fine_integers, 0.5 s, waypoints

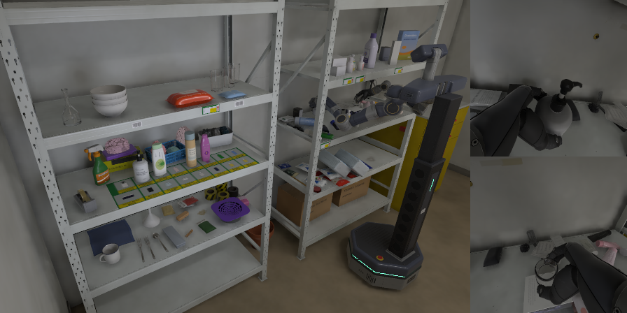R 645 -224 124, 29 57 -77, 89 -45 0, 42, tips 15 17 124, 23 73 125, 6 76 125, -10 42 56, -22 42 51. L 731 135 123, 18 -75 -64, -97 -23 0, 70, tips 14 -5 124, 24 -90 125, 6 -91 125, -10 -42 56, -22 -42 51. Base. Camera -931 1997 942, 74 -48 -47, -55 -84 0
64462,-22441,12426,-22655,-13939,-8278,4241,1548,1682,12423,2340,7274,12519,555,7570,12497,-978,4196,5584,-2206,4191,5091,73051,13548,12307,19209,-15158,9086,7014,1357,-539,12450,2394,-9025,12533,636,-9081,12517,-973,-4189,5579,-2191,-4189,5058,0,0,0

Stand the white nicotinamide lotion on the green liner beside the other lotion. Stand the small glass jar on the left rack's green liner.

56817,-20138,13252,-21493,-15125,-7816,2774,1824,5051,11457,2168,5662,12126,542,5680,11896,-983,4344,5532,-2174,4192,5080,62348,16465,14708,18338,-15397,9711,5548,1857,-4139,11850,2276,-7267,12464,626,-7214,12246,-1073,-4289,5579,-2158,-4190,5047,-21,13,-1
